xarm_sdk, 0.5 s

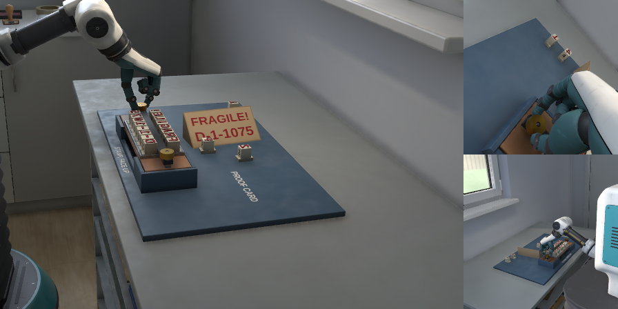R 525 -265 84, 0 1 -100, 92 39 0, 8, tips 8 31 124, 20 64 125, 7 44 69, -10 42 62, -22 41 56. Base. Camera 473 -1571 548, 18 89 -41, 98 -18 5
arm.set_servo_cartesian([524.6, -265.1, 83.9, 180.0, -0.5, 113.1])
arm.set_gripper_position(75)
arm.move_thumb(7.8, 30.7, 124.4)
arm.move_index(20.0, 63.8, 125.4)
arm.move_middle(6.9, 44.5, 69.1)
arm.move_ring(-9.6, 42.1, 61.7)
arm.move_little(-21.5, 41.0, 55.5)
base.move(0.0, 0.0, 0.0)

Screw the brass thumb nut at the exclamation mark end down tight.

arm.set_servo_cartesian([524.3, -265.5, 84.2, 180.0, -0.4, 113.0])
arm.set_gripper_position(137)
arm.move_thumb(15.1, 25.5, 123.9)
arm.move_index(15.2, 69.3, 124.6)
arm.move_middle(6.9, 44.5, 68.3)
arm.move_ring(-9.6, 42.1, 61.8)
arm.move_little(-21.3, 41.0, 55.6)
base.move(0.1, -0.1, 0.0)
